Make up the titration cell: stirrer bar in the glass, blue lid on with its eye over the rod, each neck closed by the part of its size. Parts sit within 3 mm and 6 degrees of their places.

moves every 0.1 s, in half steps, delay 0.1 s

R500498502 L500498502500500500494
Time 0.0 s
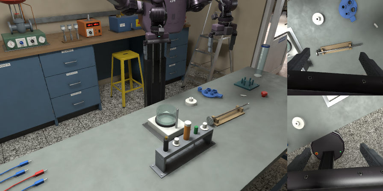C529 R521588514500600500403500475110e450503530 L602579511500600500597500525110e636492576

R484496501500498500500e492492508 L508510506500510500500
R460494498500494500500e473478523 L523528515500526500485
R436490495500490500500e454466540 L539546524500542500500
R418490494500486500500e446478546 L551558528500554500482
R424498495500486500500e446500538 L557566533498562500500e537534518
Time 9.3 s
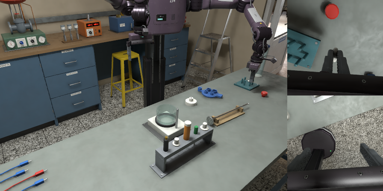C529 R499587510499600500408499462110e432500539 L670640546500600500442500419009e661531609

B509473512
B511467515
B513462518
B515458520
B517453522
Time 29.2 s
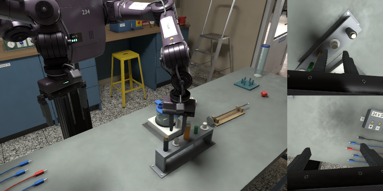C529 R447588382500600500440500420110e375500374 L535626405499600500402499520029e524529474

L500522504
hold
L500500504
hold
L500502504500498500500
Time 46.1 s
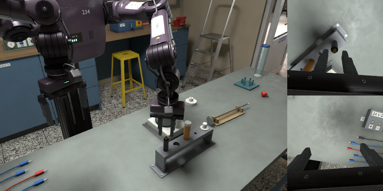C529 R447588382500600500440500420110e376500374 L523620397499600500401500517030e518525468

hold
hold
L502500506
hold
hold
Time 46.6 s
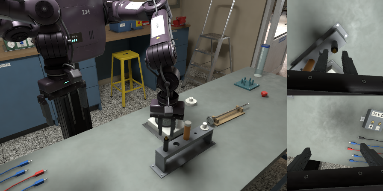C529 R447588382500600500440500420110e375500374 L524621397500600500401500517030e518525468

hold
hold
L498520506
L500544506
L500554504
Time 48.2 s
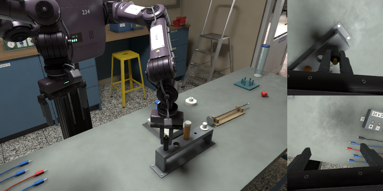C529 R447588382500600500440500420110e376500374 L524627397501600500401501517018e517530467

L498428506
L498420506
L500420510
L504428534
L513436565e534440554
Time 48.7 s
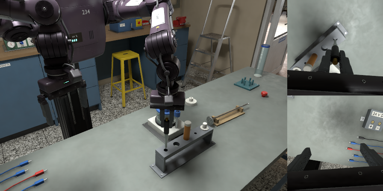C529 R446588382500600500440500420110e375500374 L524608400501600500401501517018e521518472

L518444587e541438574
L520452597e540454582
L520460599e532458584
L518464601e526462585
L518470601e524474589
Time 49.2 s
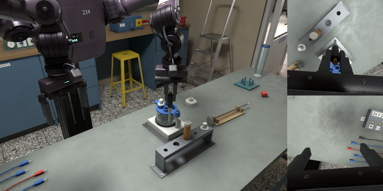C529 R447588382500600500440500420110e375500374 L529596425501600499401501517018e532503497

L520476601
L521482603
L521490605
L520506599
L516522587
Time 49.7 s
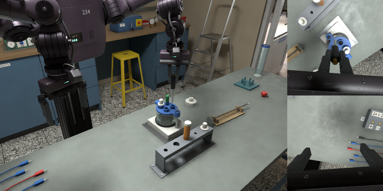C529 R447588382500600500440500420110e375500374 L536593455500600499401500517018e537503524

L510534556
L505536528
L500522510
hold
hold
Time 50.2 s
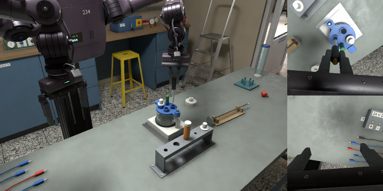C529 R447588382500600500440500420110e376500374 L537600460500600500401500517018e538507531

hold
L498498502
hold
hold
L498500498
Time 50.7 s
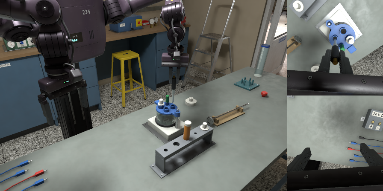C529 R447588382500600500440500420110e376500374 L537599460500600500401500517018e538507531

hold
hold
hold
L498506502
L500516500502500500500e501496482
L500526500e503502480
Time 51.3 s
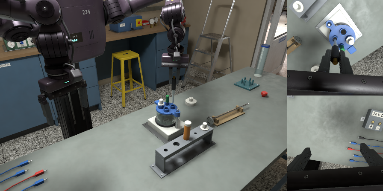C529 R447588382500600500440500420110e376500374 L537601460500600501401500517018e538507529

L498532500
L498544502
L500550502
L498544502
L498530502
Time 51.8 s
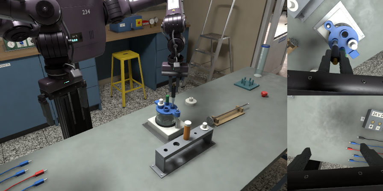C529 R447588382500600500440500420110e376500374 L537612460500600501401500517018e540512526

L498524502
L498524502
L498528502e506528494
L500526502
L498516502
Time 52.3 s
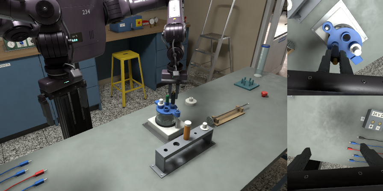C529 R447588382500600500440500420110e376500374 L537620459500600501401500517018e541517525

hold
L498502502
hold
L498502502500500500510
hold
hold
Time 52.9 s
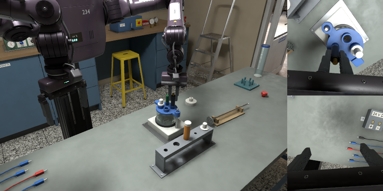C529 R447588382500600500440500420110e376500374 L537621459501600501401500517021e541517525

hold
L498496502
L498480502
L498460502
L498444502
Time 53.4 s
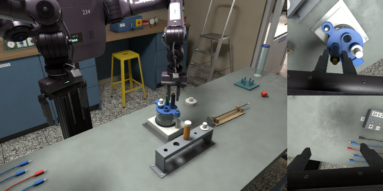C529 R447588382500600500440500420110e376500374 L537617460501600501401500517028e540516526

L500436494500500500503
L506448462
L511470426500500500504
L516494407
L518508399500500500503
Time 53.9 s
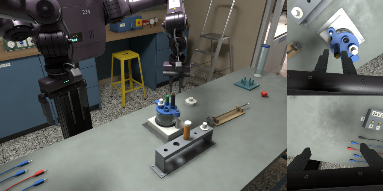C529 R447588382500600500440500420110e376500374 L540607446500600501401500517032e539511515

L516514401
L516518405498500500500
L516522409
L516524417498500500503
L511524436
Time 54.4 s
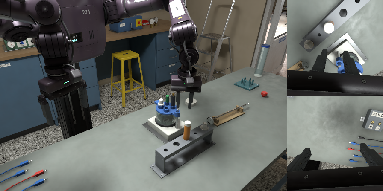C529 R447588382500600500440500420110e375500374 L544613419499600501401499517038e532517488

L508522458
L505514482
hold
hold
hold
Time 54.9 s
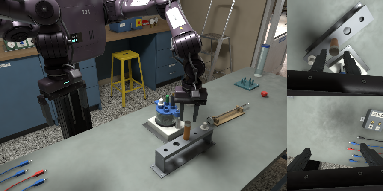C529 R447588382500600500440500420110e375500374 L545616413500600500401500517038e529520482

hold
hold
hold
hold
L500498506
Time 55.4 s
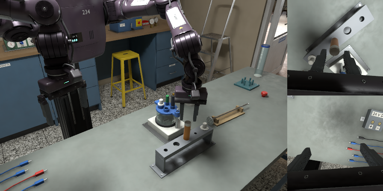C529 R447588382500600500440500420110e375500374 L545616413500600500401500517038e529520482

hold
hold
hold
L500516502
L500532504
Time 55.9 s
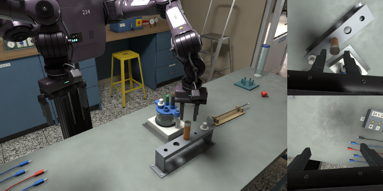C529 R447588382500600500440500420110e375500374 L546617413500600500401500517038e529521482

L500538504
L502532504498500500462
L500520504
L500506504
hold
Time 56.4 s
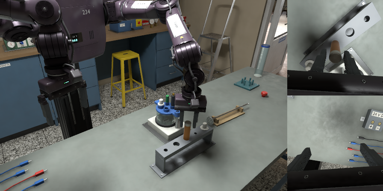C529 R447588382500600500440500420110e375500374 L546624413500600500401500517038e529525481

L498500504
hold
hold
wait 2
L500482504
L500464504
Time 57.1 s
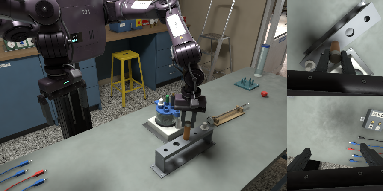C529 R447588382500600500440500420110e375500374 L546622414500600500401500517025e529524481

L498444504e496466500
L496434508
L489430526
L480434549
L473440567
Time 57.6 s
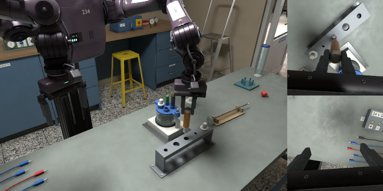C529 R447588382500600500440500420110e375500374 L543605420500600499401500517025e532513490

L471448577
L468458583
L466464583e509468572
L464474585e503466570
L462484584e503482570
